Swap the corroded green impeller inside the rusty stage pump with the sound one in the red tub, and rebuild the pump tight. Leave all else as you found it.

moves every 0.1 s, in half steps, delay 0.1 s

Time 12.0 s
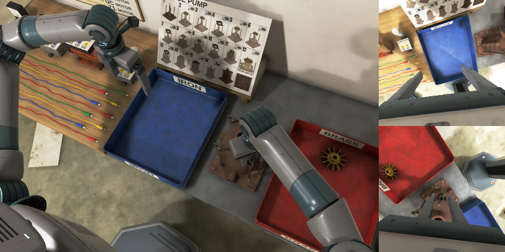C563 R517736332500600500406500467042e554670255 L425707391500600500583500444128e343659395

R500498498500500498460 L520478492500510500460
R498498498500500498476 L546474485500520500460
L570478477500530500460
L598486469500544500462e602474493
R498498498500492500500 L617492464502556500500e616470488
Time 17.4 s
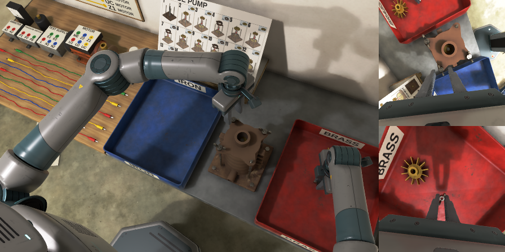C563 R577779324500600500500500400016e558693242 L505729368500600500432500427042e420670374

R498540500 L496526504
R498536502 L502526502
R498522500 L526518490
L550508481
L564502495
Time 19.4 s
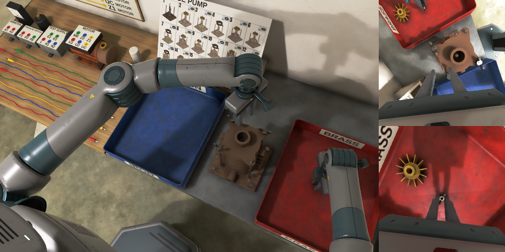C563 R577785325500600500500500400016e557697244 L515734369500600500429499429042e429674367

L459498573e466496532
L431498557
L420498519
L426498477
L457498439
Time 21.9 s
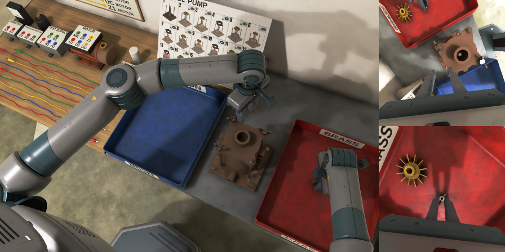C563 R577785325500600500500500400016e557697244 L516733372500600499429499429042e430673365

L429498557
L420496519
L428496477
L471498438
L507498420500504502500
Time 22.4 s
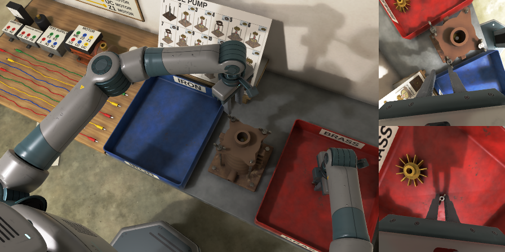C563 R577785325500600500500500400016e557697244 L504733378501600501429501429041e419672375

L515502434500522502500
L501506462500542502500
L488514486498562500500e498510504
L486518500498572500500
L490514502498558500500
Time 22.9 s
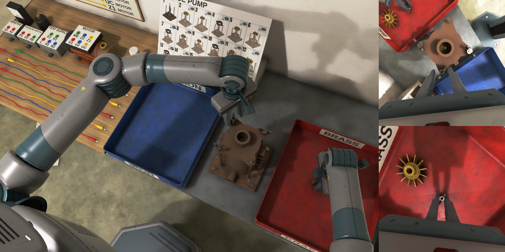C563 R577785325500600500500500400016e557697244 L505735369500600501415500448042e420673375

L496508500500536500500
hold
hold
hold
hold
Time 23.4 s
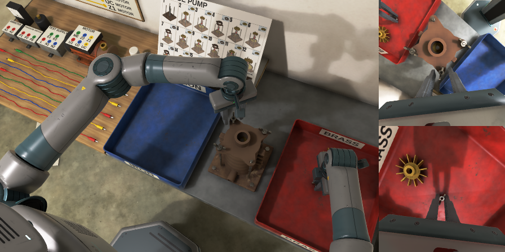C563 R577785325500600500500500400016e557697244 L505736369500600500406500467042e419674375

R498502498500500500526 L498498500500498500460
R498500498 L498498498500498500460
L498498498500500500476
R496492500
hold
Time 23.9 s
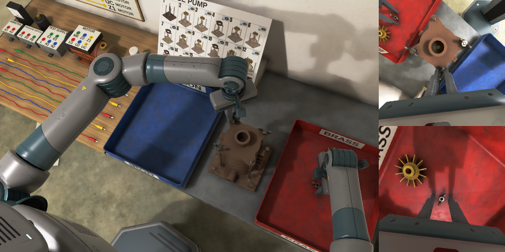C563 R577786324500600500500500400042e557697244 L505737369500600500406500466017e419674375

L494498498500492500500
L496498498500454500500
L498498498498408500500e506500494
L498498498498374500500
R498492498 L498498498498358500500
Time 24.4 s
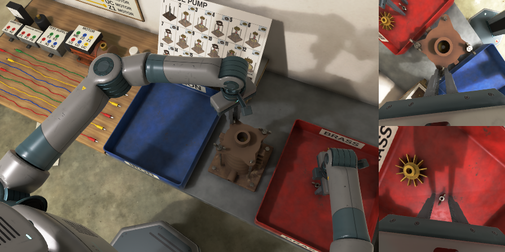C563 R577785324500600500500500400042e557697243 L505737369500600500419500441017e419674375

R498466498500502500500 L498498498500352500500e504494494
R498432500500504500500 L498498500500350500500
R496400502500512500500 L498498500500348500500
R492382504500518500500 L500498500500348498500
R486374506498528500500 L500498500500348498500e504496496
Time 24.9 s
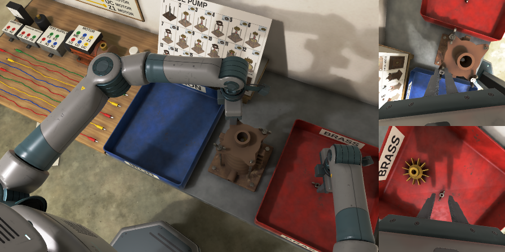C563 R577775324500600500496500400042e558693242 L505736369500600500509500400017e420673375

R480368510498534500500 L498498500500350498500
R472366516498540500500e498438518 L498496502500354498500e500498498
R464366523500542500500 L498494502500366498500
R452372531500546500500 L498482502500406500500e506486492
R439380539500548500500 L494466504500450500500
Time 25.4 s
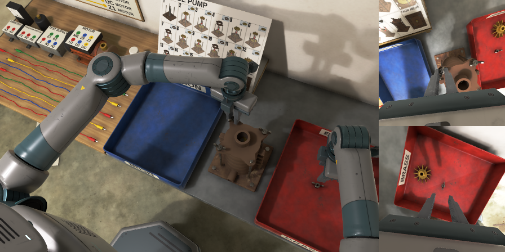C563 R572749327500600500472500404042e558682243 L505736369500600500588500453017e420672375

R425394549500548500500 L474446516500492500500
R413406555500550500500 L446436529500520498500
R401424563500548500500 L407456547500544498500
R393440568500548500500 L379488560500562500500
R387458572500544500500e469472584 L371538566500576502500e383530572
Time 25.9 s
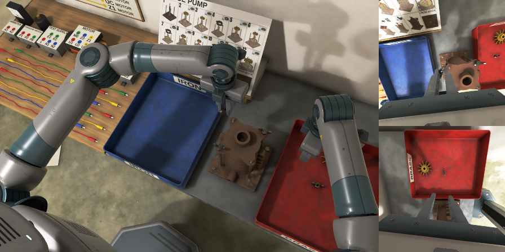C563 R557730338500600500441500419042e555672252 L496727374501600501587500451017e413667379

R387474574500542500500e467478584 L379578560500586502500
R393488570500536500500e465484584 L399614551500590502500
R403498565500530502500 L421638537500592502500
R419506553500522502500 L444654525500590502500
R437512539500514500500 L458660517500584500500e470592514
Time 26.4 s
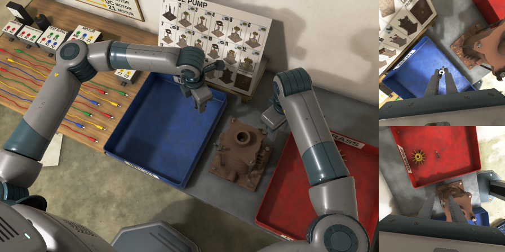C563 R535726353500600499421500438042e548667270 L475750385500600500539500408017e390681392

R458516525500508500500 L474654510500572500500
R474514514 L482638506500556500500
R486510506 L490608502502538498500
R494506500 L494576500502522498500
R496504498 L496546500
